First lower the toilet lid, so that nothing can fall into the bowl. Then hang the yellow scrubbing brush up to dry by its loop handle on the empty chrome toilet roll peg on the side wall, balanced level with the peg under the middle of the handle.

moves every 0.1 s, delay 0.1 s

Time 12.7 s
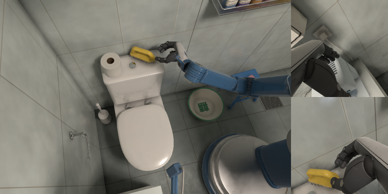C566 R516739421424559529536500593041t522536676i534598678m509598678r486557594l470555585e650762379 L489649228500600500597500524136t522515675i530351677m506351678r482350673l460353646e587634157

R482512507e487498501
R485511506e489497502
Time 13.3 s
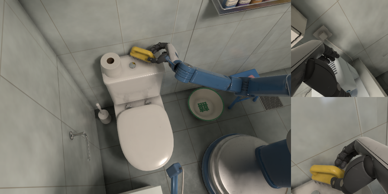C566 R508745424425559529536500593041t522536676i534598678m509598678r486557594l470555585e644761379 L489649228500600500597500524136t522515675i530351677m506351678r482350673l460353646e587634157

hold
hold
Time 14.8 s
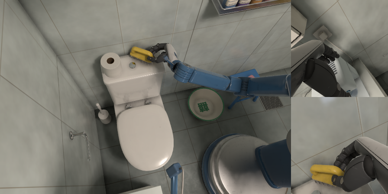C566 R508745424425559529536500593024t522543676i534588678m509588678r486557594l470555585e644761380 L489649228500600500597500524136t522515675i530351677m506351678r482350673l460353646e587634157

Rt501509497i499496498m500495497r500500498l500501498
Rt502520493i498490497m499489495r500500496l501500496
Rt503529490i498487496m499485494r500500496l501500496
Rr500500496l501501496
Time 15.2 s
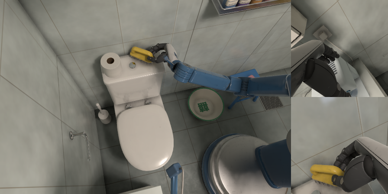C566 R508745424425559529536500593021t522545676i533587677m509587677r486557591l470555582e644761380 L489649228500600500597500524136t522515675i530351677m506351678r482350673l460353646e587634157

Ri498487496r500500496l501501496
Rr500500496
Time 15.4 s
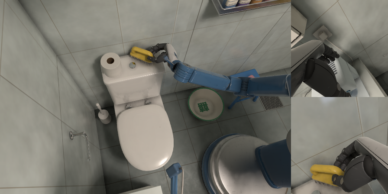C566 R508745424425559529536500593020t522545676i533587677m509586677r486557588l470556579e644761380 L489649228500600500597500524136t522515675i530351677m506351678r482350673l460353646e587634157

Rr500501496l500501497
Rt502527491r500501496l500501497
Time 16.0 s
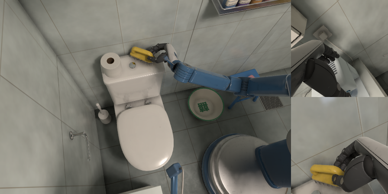C566 R508743424425559529536500593020t521545676i533587678m509586677r486558581l470558574e644761379 L489649228500600500597500524136t522515675i530351677m506351678r482350673l460353646e587634157

R502475486r500502498l500501499e486498499
R503475482e486498498
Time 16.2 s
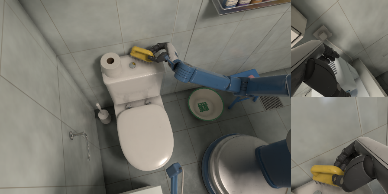C566 R508740422425559529536500593020t521545676i533587678m509586677r486558581l469558573e641761379 L489649228500600500597500524136t522515675i530351677m506351678r482350673l460353646e587634157

R503476480e486498497
R502482483r499502499e488499496
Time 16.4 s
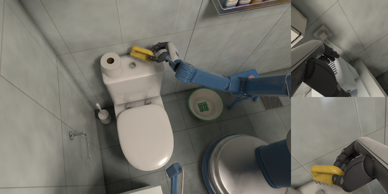C566 R509734417425559529536500593020t521545676i533587678m509586677r486560580l469559573e639761379 L489649228500600500597500524136t522515675i530351677m506351678r482350673l460353646e587634157

hold
R501497498
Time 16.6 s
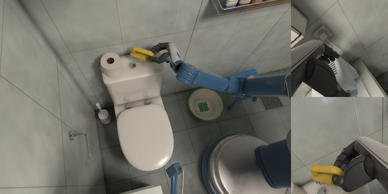C566 R509732415425559529536500593020t521545676i533587678m509586677r486561579l469559573e638761378 L489649228500600500597500524136t522515675i530351677m506351678r482350673l460353646e587634157

hold
hold
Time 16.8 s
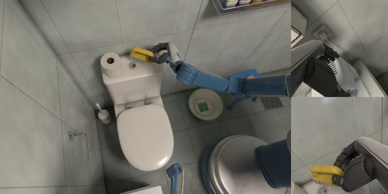C566 R509732415425559529536500593020t521545676i533587678m509586677r485561579l469559573e638761378 L489649228500600500597500524136t522515675i530351677m506351678r482350673l460353646e587634157

R499498488500497501500
R496498475500493501500
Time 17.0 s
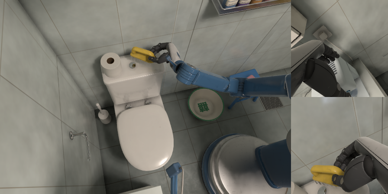C566 R509732415425559529536500593020t522545676i533587678m509586677r485561579l469559573e638761378 L489649228500600500597500524136t522515675i530351677m506351678r482350673l460353646e587634157

R492498459500488500500e502502496
R489498449500485500500e502501497
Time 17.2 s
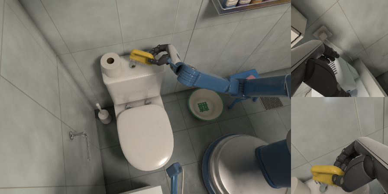C566 R507732405422559522527500596020t521545676i533587678m509586677r485561579l469559573e638761377 L489649228500600500597500524136t522515675i530351677m506351678r482350673l460353646e587634157

R486499441500483501500e501502496
R485500438500481501500e499503494
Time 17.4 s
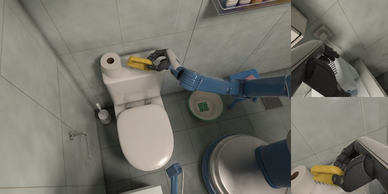C566 R504732393420559513516500599020t522545676i533587678m509586677r485561579l469559573e639762376 L489649228500600500597500524136t522515675i530351677m506351678r482350673l460353646e587634157

R484503437500481501500e497503493
R483506437500483501500e495502491
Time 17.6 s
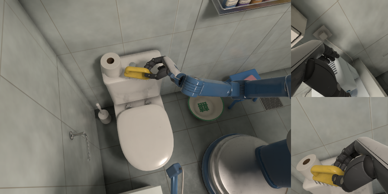C566 R501733382419559505505499600020t521545676i533587678m509586677r485561579l469559573e638763374 L489649228500600500597500524136t522515675i530351677m506351678r482350673l460353646e587634157

R481511438499484501500e493502488
R480514439499486501500e491503486
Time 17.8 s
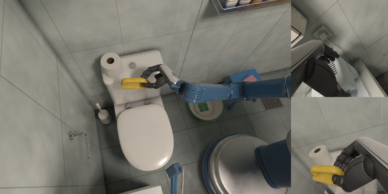C566 R496735365419559494492499600020t522545676i533587678m509586677r485561579l469559573e637763372 L489649228500600500597500524136t522515675i530351677m506351678r482350673l460353646e587634157

R479518440499487501500e490504483
R478520441499488501500e489503481
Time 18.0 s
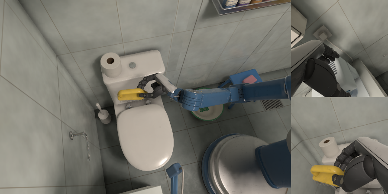C566 R491740352420559487483500599020t522545676i533587678m509586677r485561579l469559573e635764368 L489649228500600500597500524136t522515675i530351677m506351678r482350673l460353646e587634157

R478522441499488501500e488503481
R478521441500489501500e486502481
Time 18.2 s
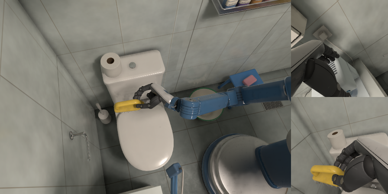C566 R488743343421559482477500597020t522545676i533587678m509586677r485561579l469559573e632764364 L489649228500600500597500524136t522515675i530351677m506351678r482350673l460353646e587634157

R478522441500489501500e485501480
R478521442499489501500e484500479
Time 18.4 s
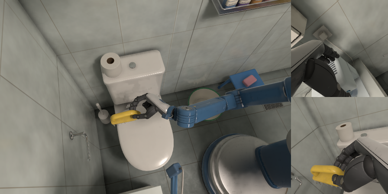C566 R483748330423559476470499595020t522545676i533587678m509586677r485561579l469559573e629765360 L489649228500600500597500524136t522515675i530351677m506351678r482350673l460353646e587634157

R478521441499488500500e483500479
R478521441499488500500e481499479
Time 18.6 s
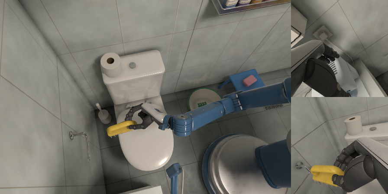C566 R477755315426559468461500592020t521545676i533587678m509586677r485561579l469559573e626765355 L489649228500600500597500524136t522515675i530351677m506351678r482350673l460353646e587634157

R477521442499489501500e480497478
R476521443500490501500e479496477
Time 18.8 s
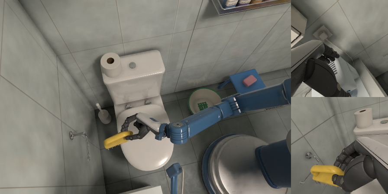C566 R472759302428559462454500589020t522545676i533587678m509586677r485561579l469559573e622765351 L489649228500600500597500524136t522515675i530351677m506351678r482350673l460353646e587634157

R476519449500491501500e477494477
R475517456499492501500e475492480
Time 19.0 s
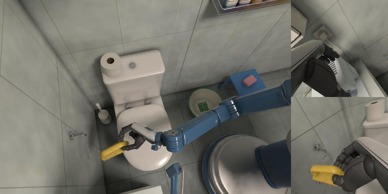C566 R468763293430559459449499586020t522545676i533587678m509586677r485561579l469559573e618763346 L489649228500600500597500524136t522515675i530351677m506351678r482350673l460353646e587634157

R472514469499495500500e468486493
R469512479499497500500e465484497
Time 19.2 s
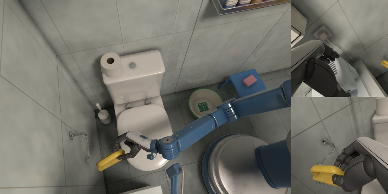C566 R461768283432558455445500583020t521545676i533587678m509586677r485561579l469559573e612761344 L489649228500600500597500524136t522515675i530351677m506351678r482350673l460353646e587634157

R466511488e468484491
R466510490e471485485
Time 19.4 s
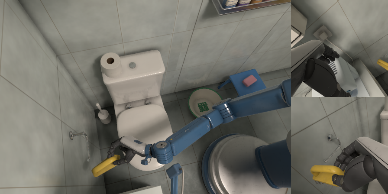C566 R453771280433558454444500583020t522545676i533587678m509586677r485561579l469559573e605758342 L489649228500600500597500524136t522515675i530351677m506351678r482350673l460353646e587634157

R470507492e471483490
R477506494e472483497
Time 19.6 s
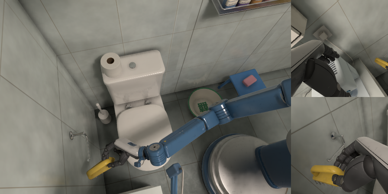C566 R448772278433558454443500582020t522545676i533587678m509586677r485561579l469559573e600755340 L489649228500600500597500524136t522515675i530351677m506351678r482350673l460353646e587634157

R487502498e481488500
hold
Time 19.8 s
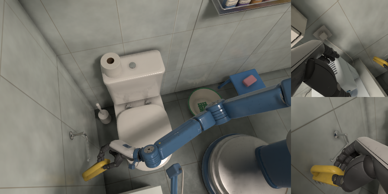C566 R443774277433558454444500583020t522545676i533587678m509586677r485561579l469559573e596752340 L489649228500600500597500524136t522515675i530351677m506351678r482350673l460353646e587634157

Rt501527491m499487495 L502498500
R501498501
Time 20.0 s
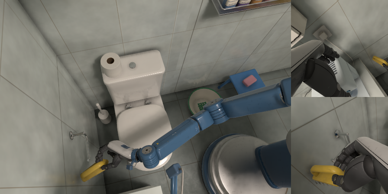C566 R443774277433558454444500583020t521545676i533587678m509586677r485561579l469559573e596752341 L489649228500600500597500524136t522515675i530351677m506351678r482350673l460353646e587634157

hold
hold
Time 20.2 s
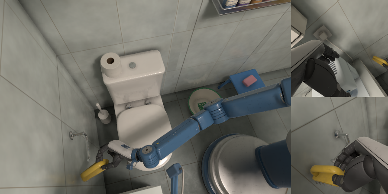C566 R443774277433558454444500583020t521546676i533587678m508587678r485561579l469559573e596752341 L490649228500600500597500524136t522515675i530351677m506351678r482350673l460353646e587634157

R500499500
hold
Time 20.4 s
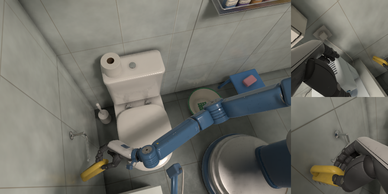C566 R443774277433558454444500583020t521546676i533587678m508587678r485561579l469559573e595752341 L489649228500600500597500524136t522515675i530351677m506351678r482350673l460353646e587634157

hold
hold
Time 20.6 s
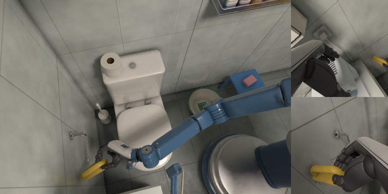C566 R443774277433558454444500583020t521546676i533587678m508587678r485561579l469559573e595752341 L489649228500600500597500524136t522515675i530351677m506351678r482350673l460353646e587634157

R500499505
R499500511
R498500516
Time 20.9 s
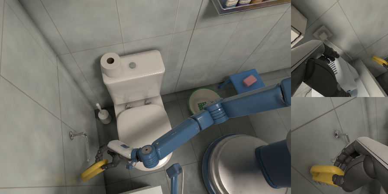C566 R442774280433558454444500583020t521546676i533587678m508587678r485561579l469559573e596752342 L489649228500600500597500524136t522515675i530351677m506351678r482350673l460353646e587634157

R497498516
R495496516500498501500
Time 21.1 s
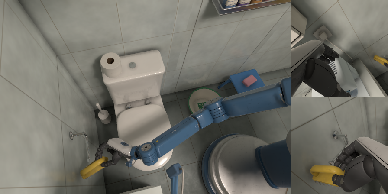C566 R441775283433558454444500583020t521546676i533587678m508587678r485561579l469559573e596752344 L489649228500600500597500524136t522515675i530351677m506351678r482350673l460353646e587634157

R494494517500496501500
R494495519499495500500e493492520
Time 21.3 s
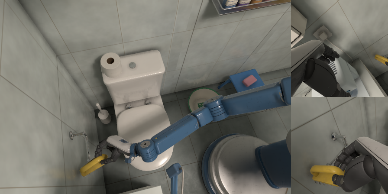C566 R440774286434558452441500581020t521546676i533587678m508587678r485561579l469559573e595751347 L489649228500600500597500524136t522515675i530351677m506351678r482350673l460353646e587634157

R493495519499494500500e492490522
R492497521500493500500e492489523
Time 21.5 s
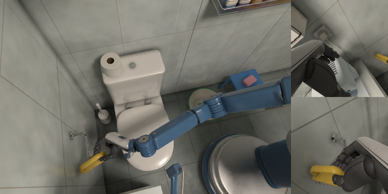C566 R439774289436558450439501579020t521546676i533587678m508587678r485561579l469559573e594749352 L489649228500600500597500524136t522515675i530351677m506351678r482350673l460353646e587634157

R492498521500492500500e492488523
R492500518500492500500e491487522
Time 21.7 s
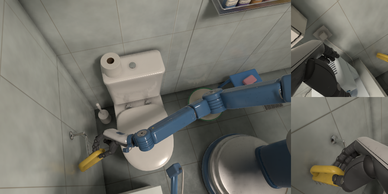C566 R437773293438558447435500576020t521546676i533587678m508587678r485561579l469559573e593747358 L489649228500600500597500524136t522515675i530351677m506351678r482350673l460353646e587634157

R492500514500492501500
R492501511500491501500
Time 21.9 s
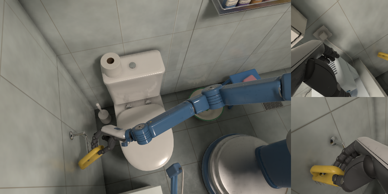C566 R435774297441558443431501572020t521546676i533587678m508587678r485561579l469559573e592745362 L489649228500600500597500524136t522515675i530351677m506351678r482350673l460353646e587634157

R492501511500491500500
R493501510500491500500
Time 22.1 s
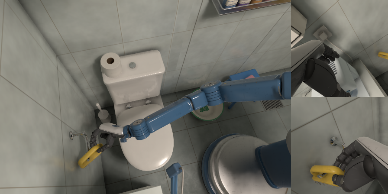C566 R432775299446558439425500566020t521546676i533587678m508587678r485561579l469559573e590742366 L489649228500600500597500524136t522515675i530351677m506351678r482350673l460353646e587634157

R494501509500492500500
R495502507
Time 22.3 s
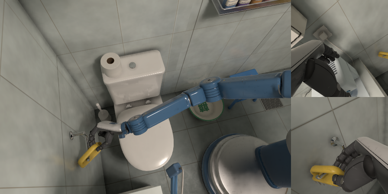C566 R431776301449558436422500563020t521546676i533587678m508587678r485561579l469559573e588738370 L489649228500600500597500524136t522515675i530351677m506351678r482350673l460353646e587634157

R497504504500498500500
R499502500
